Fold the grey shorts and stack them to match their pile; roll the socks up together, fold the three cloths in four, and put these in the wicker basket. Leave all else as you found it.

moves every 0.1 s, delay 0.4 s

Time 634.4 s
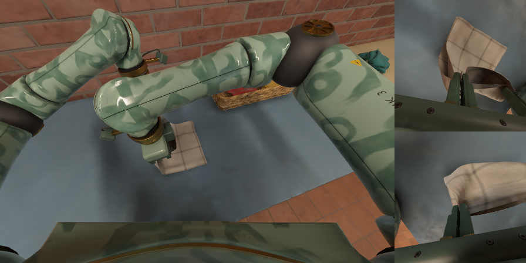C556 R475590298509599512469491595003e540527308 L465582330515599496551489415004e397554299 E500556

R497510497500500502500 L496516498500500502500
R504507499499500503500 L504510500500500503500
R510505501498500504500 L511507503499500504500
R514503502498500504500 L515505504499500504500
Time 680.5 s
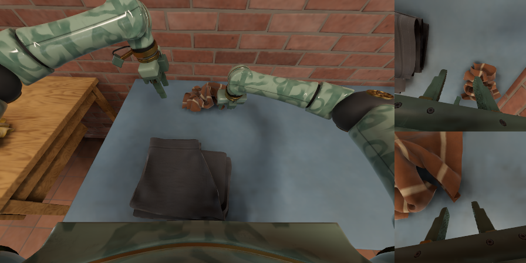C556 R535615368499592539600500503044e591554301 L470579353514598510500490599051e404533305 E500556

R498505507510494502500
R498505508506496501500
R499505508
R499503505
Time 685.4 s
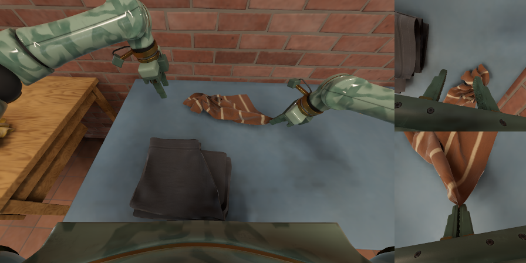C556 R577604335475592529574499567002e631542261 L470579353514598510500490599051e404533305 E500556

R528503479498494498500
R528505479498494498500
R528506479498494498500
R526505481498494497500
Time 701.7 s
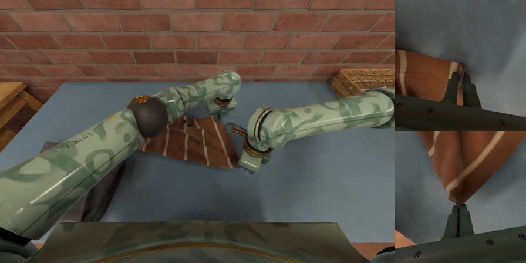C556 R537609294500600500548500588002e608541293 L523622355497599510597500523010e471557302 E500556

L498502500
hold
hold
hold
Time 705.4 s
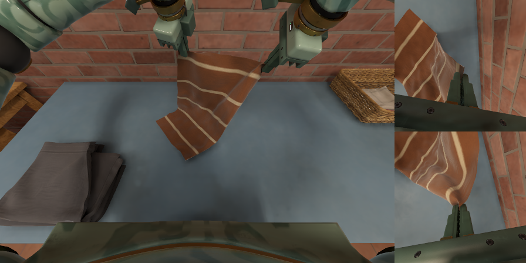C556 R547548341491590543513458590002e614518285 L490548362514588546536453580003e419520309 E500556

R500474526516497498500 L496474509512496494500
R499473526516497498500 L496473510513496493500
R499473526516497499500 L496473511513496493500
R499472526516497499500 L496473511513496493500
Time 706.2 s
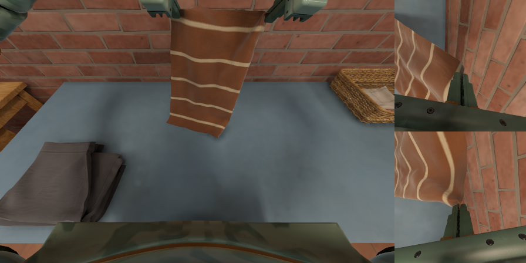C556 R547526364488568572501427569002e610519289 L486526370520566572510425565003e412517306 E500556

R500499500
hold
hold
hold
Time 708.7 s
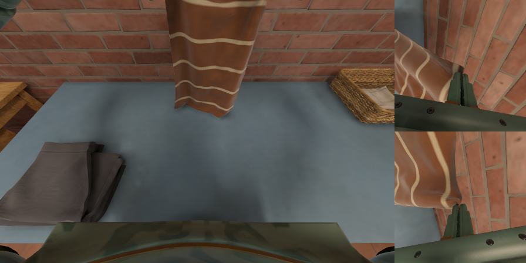C556 R547516374487553584497415553002e607520292 L485516374522552583500415553003e410516305 E500556

R501487506504503505500 L498487506504500500500
R500492504 L499491504
R500497501501501501500
hold
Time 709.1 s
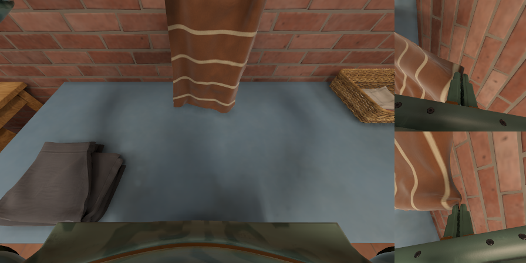C556 R547511377487549586505413550002e606520293 L485511377522549585501413550003e412515305 E500556

hold
hold
R500499499
hold
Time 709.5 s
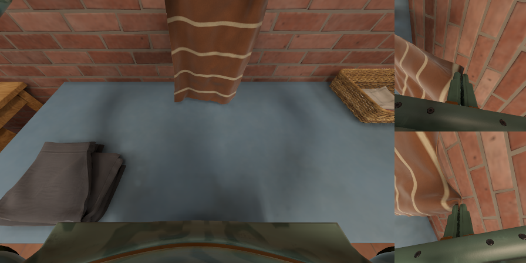C556 R547508379487545588511412546002e605519293 L484508379522546586501412547003e412514305 E500556

hold
hold
hold
R500499499
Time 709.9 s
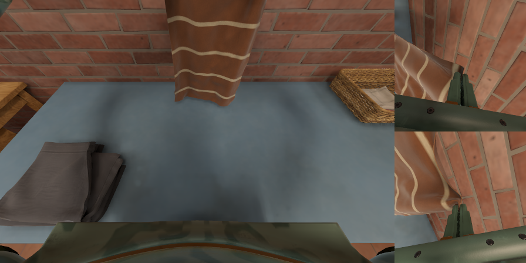C556 R548508379487545588511412546002e605519293 L484508379522546586501412547003e412514305 E500556

hold
hold
hold
hold
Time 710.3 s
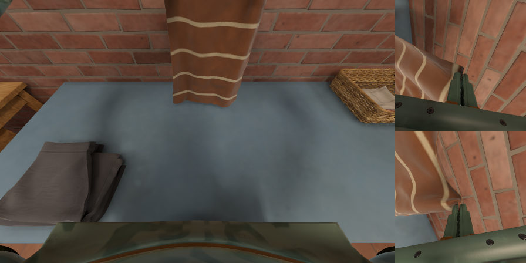C556 R548508379487545588511412546002e605519293 L484508379522546586501412547003e412514305 E500556

hold
hold
hold
hold
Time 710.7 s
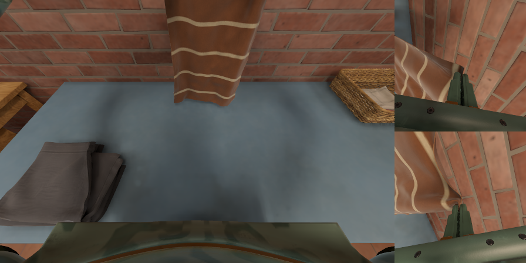C556 R548508379487545588511412546002e605519293 L484508379522546586501412547003e412514305 E500556

hold
hold
hold
hold
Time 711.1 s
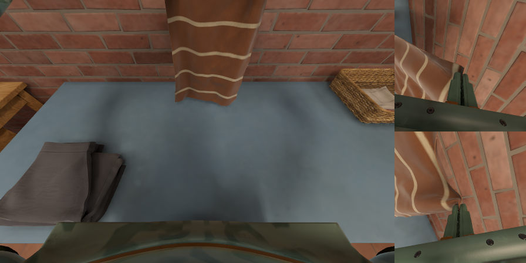C556 R548508379487545588511412546002e605519293 L484508379522546586501412547003e412514305 E500556

hold
hold
hold
hold
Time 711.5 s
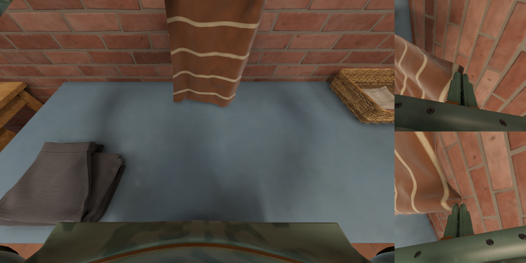C556 R548508379487545588511412546002e605519293 L484508379522546586501412547003e412514305 E500556

hold
hold
hold
hold
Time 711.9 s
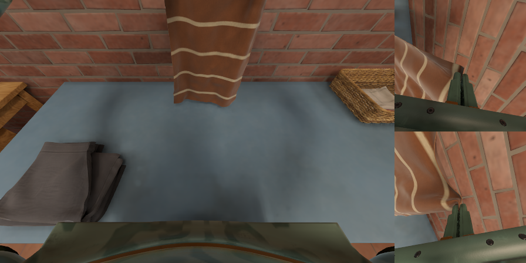C556 R548508379487545588511412546002e605519293 L484508379522546586501412547003e412514305 E500556

hold
hold
hold
hold
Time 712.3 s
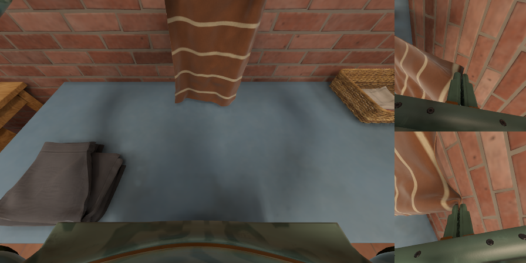C556 R548508379487545588511412546002e605519293 L484508379522546586501412547003e412514305 E500556

hold
hold
hold
hold
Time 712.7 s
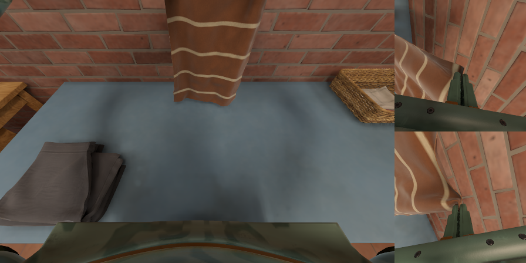C556 R548508379487545588511412546002e605519293 L484508379522546586501412547003e412514305 E500556

hold
hold
hold
hold
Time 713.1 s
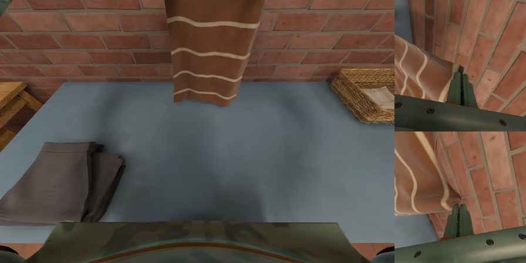C556 R548508379487545588511412546002e605519293 L484508379522546586501412547003e412514305 E500556

hold
R499507498498502504500 L500507498498500500500
R499515496496503506500 L500516496496500500500
R500519493494503504500 L500519493494500500500
R500519489493501502500 L500519490493500500500
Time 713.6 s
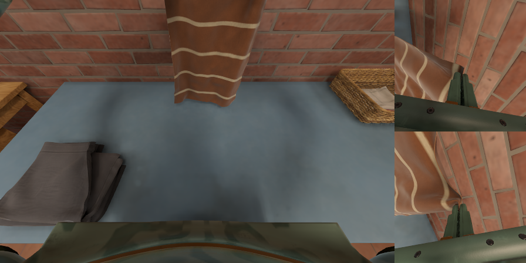C556 R548508379487545588511412546002e605519293 L484508379522546586501412547003e412514305 E500556

R500518484492500501500 L500518484493500500500
R501518481492500500500 L500518481492500500500
R500518479492500500500 L500518479492500500500
R500519478492500500500 L500519478492500500500
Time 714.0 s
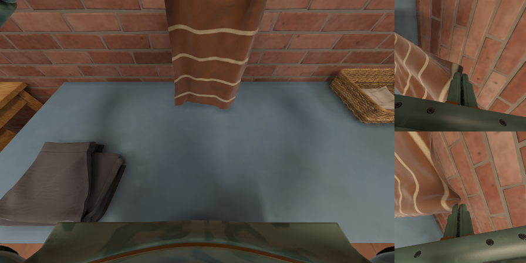C556 R547513377488549586517415550002e606521293 L484513378522550584501414552003e411516305 E500556

R500519479491500500500 L500520479492500500500
R500520480491500500500 L500520480491500500500
R500520480491500500500 L500520480491500500500
R500520479492500499500 L500520479491500500500
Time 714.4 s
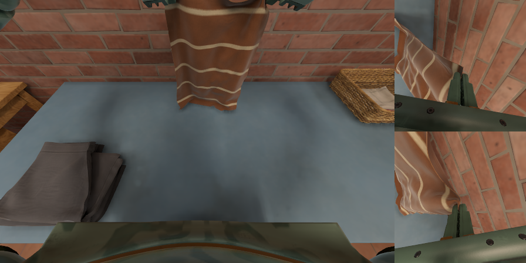C556 R547522370487558580518422560002e609522291 L484522371522559578501420561003e409517305 E500556

R500520479492500500500 L500520479491500501500
R500520479491500500500 L500520479492500500500
R500521479491500500500 L500520479492500500500
R500521478492500500500 L500521479491500500500
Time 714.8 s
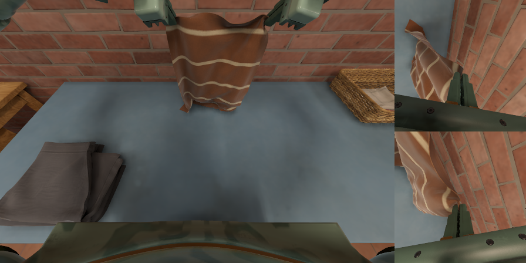C556 R547531361487568573518430569002e612522288 L484531362522568570500428570003e406517304 E500556

R501521478492500500500 L500521478491500500500
R501520478491500500500 L500521478492500500500
R500521478491500500500 L500521478492500500500
R499522477491500500500 L500521477491500500500
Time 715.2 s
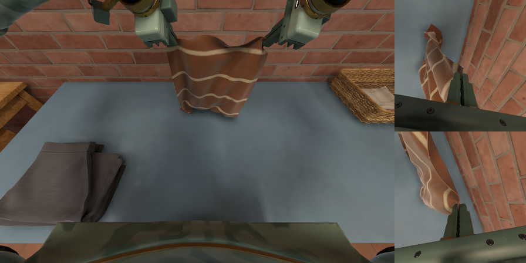C556 R547540352487576564518439577002e614523286 L484540353521576561501437578003e404518303 E500556

R500522477491500500500 L500521477491500500500
R501521478492500500500 L500521478492500500500
R500521478492500499500 L500521479492500500500
R500520478492500499500 L500521478491500500500
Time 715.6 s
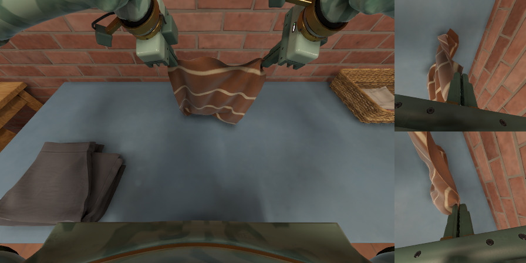C556 R547549343487583554519448584002e617524283 L484549344521583552501447585003e402519303 E500556

R500520479492500500500 L500521479492500500500
R500520480492500500500 L500520480493500500500
R500520480492499500500 L501520480493501500500
R500519481493500500500 L500519481492500500500
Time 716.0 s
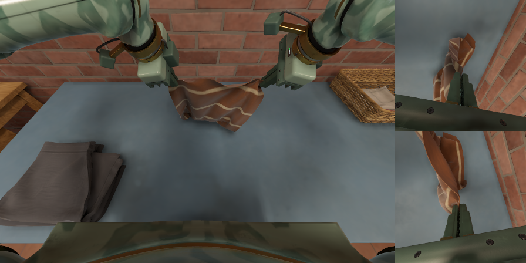C556 R547559334487589544519459589002e619526282 L484559335521589541500458591003e401522302 E500556

R500519481493500500500 L500519481492500500500
R500519481493500500500 L500519481493500500500
R500520481493500500500 L500520481493500500500
R500520481492500500500 L500520481493500500500
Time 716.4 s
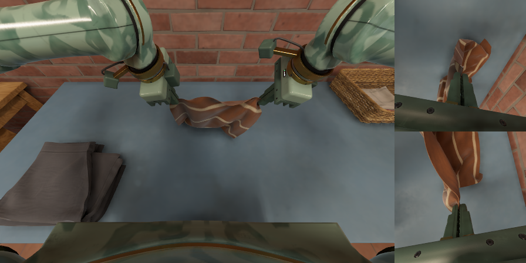C556 R547568325487593533518469593002e620529280 L484568326521593531501468595003e400525302 E500556

R500520481492500500500 L500521480493500500500
R500521480492500500500 L500521480492500500500
R500522479492500500500 L500521480492500500500
R501522479492500500500 L500522480492500500500
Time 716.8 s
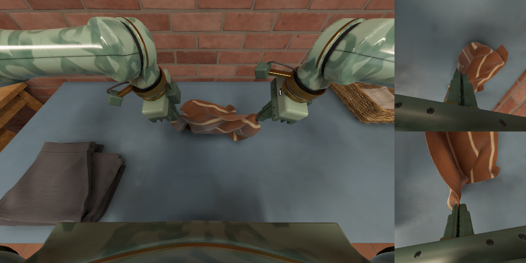C556 R547577317487596524519479596002e621532279 L484577318521596521501479598003e400529303 E500556

R501522479493500500500 L500523480492500500500
R500520481493500500500 L500521481493500500500
R499513488 L500513487495500500500
R500504495498500500500
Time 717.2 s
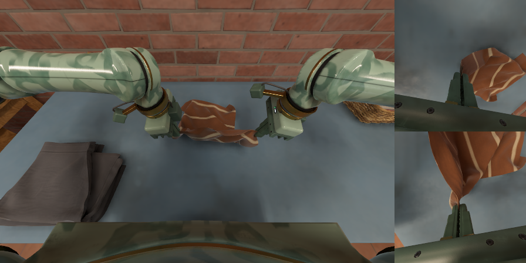C556 R546586309487598512519490598002e622535278 L484586309521597510501490599003e400534303 E500556

R500500499
hold
hold
R500499500
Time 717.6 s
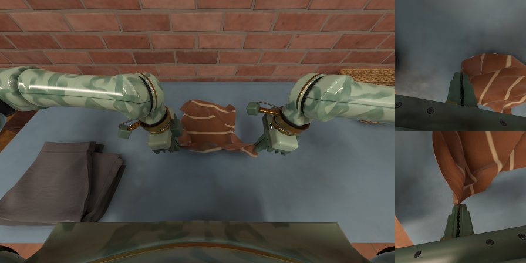C556 R547595301487599503519499598002e623539277 L484595302521598500501500600003e400540303 E500556

hold
R500499501
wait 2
R500500499
hold
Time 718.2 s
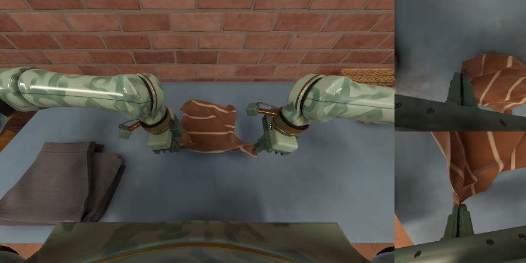C556 R547595301487599503519500598002e623539277 L484595302521598500501500600003e400540303 E500556

B497500500
B487500500
B473500500
L500498496501500500500 B459500500
B449499500
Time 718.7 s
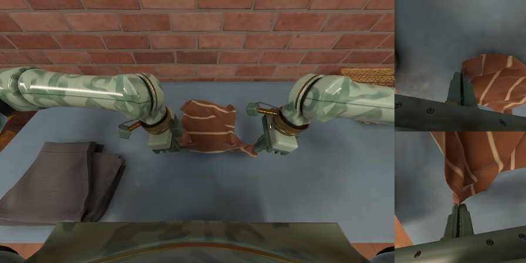C556 R547595301487599503519500598002e623539277 L484595302521598500501500600003e400540303 E500556

B443499500
L500500500 B440500500
B441500500
B446500500
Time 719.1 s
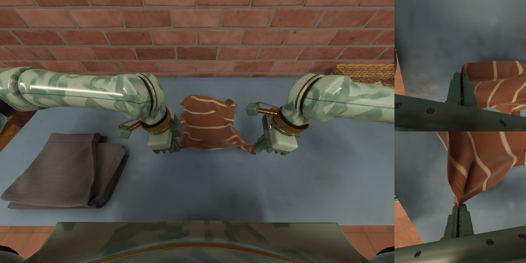C556 R547595301487599502519500598002e623539280 L484595302521598500501500600003e400540305 E500556

B454500500
B465500500
B479499500
hold
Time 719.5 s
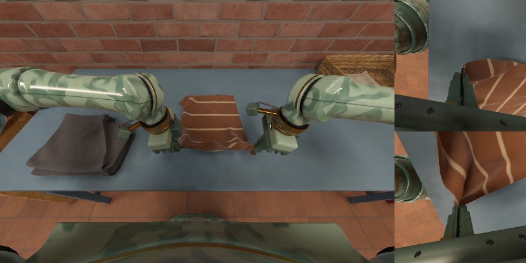C556 R547595302487599503519500598002e623540281 L484595302521598500501500600003e400540306 E500556

hold
hold
hold
hold
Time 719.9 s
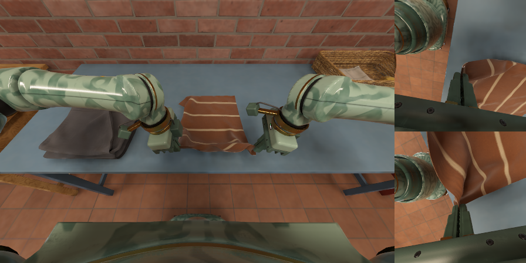C556 R547595302487599503519500598002e623540278 L483595302521598501501499600003e400540304 E500556

hold
hold
hold
hold
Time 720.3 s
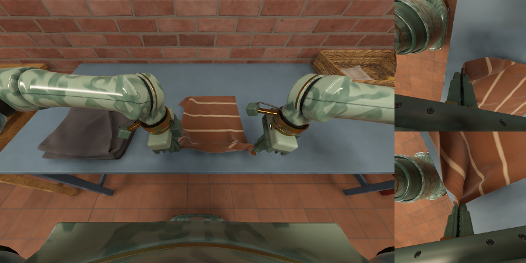C556 R547595301487599503519500598002e623539277 L483595302521598500501500600003e400540303 E500556

hold
hold
hold
R500499500
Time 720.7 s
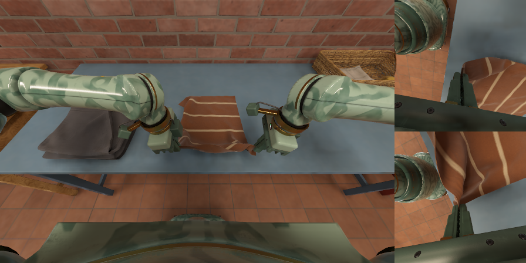C556 R547595301487599503519500598002e623539277 L483595302521598500501500600003e400540303 E500556

R499499501 L499499501 B499499500
R497500503 L498499503 B497498500
R497500504 L497499505 B495497500
R496499505 L496500506 B493495500
R495499507 L495500507 B492494501
R494500509 L494500508 B491494501
R493500510 L493500509 B490493500
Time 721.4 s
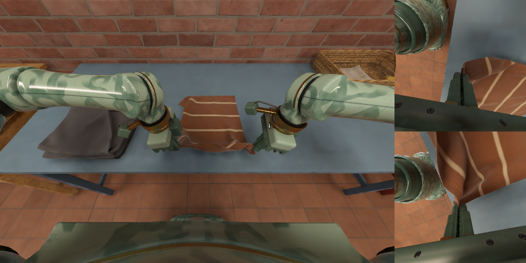C556 R546595302487599502519500598002e622539278 L483595303521598500501500600003e399540303 E500556

R492499510 L492500510 B489492500
R492499510 L492499511 B488492501
R492500511 L492499512 B487491501
R491500512 L491500512 B487491500
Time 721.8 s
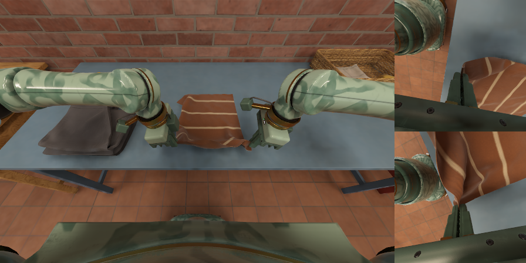C556 R544595306487599502519500598002e619540281 L480595307521598500501500600003e397540302 E500556

R492499512 L492500512 B487491500
R491499513 L491500513 B487491501
R491500512 L491499512 B487491501
R492500511 L492499511 B488492501
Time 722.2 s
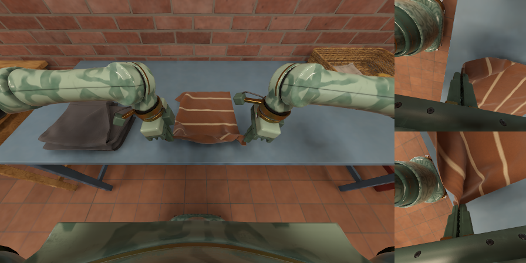C556 R540595312487599502519500598002e615540286 L477595313521598500501500600003e394540299 E500556

R493500510 L493499511 B488492500
R493499509 L493500510 B489493500
R494499508 L494500509 B491493500
R494499507 L495499507500501500500 B493494501
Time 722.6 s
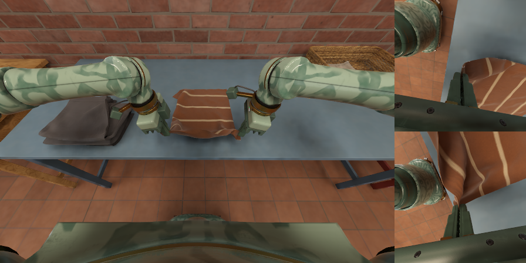C556 R536595317487599502519500598002e612540290 L473595318521598500501500600003e392541299 E500556

R496500507500501500500 L496500507 B494495501
R497500505 L497500505 B495497500
R498500502 L497499502 B496498500
R499500501
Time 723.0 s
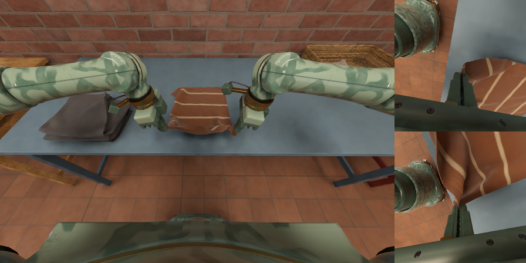C556 R533595321487599503519500598002e608540293 L470595323521598500501500600003e391541297 E500556

hold
hold
L500500500
hold
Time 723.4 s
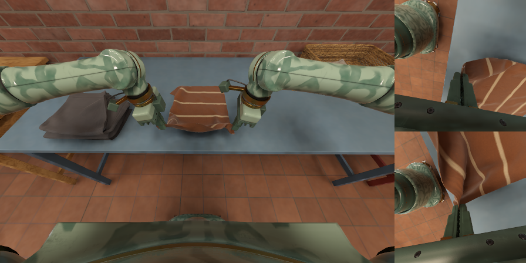C556 R533595323487599503520500598002e607540294 L469595324521598500501500600003e391541297 E500556

R500499499
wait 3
R500507499505503499500 L500507499506500501500
R501515498511505498500 L500515498512500503500
R501518497513506498500 L500518497513499503500
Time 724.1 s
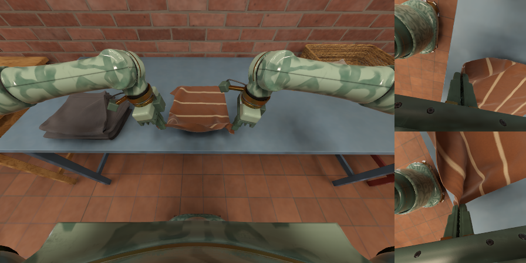C556 R533595323487599503520500598002e607540294 L469595324521598500501500600003e391541297 E500556

R501517497514506498500 L500518497514499503500
R501517498513506498500 L500518497514500503500
R501517497513507499500 L500517497514500503500
R500517496513507500500 L500517497513499502500
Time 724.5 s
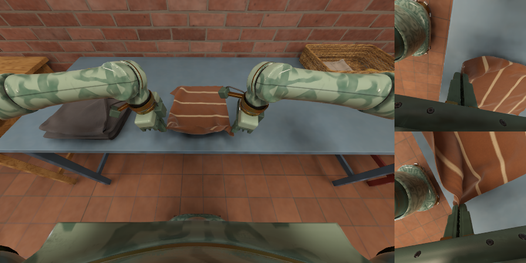C556 R533599322489598513524489596002e608542293 L469599324518598511502489599003e390543296 E500556

R500517496513506501500 L500517496513499502500
R500517496512506501500 L500517496513500501500
R500517496512506501500 L500517496513499501500
R500517496512506501500 L499517496512499501500
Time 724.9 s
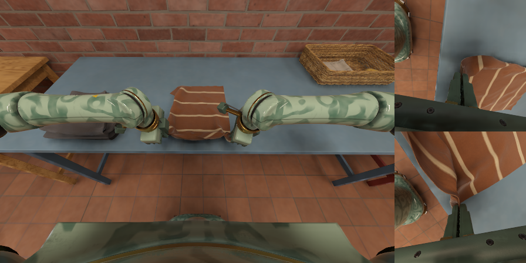C556 R533607321494594533533471590002e608547292 L469607322514594530502469595003e390548295 E500556

R500515496511506502500 L500515496512500501500
R500509497507504501500 L500509497508500501500
L500503498
hold
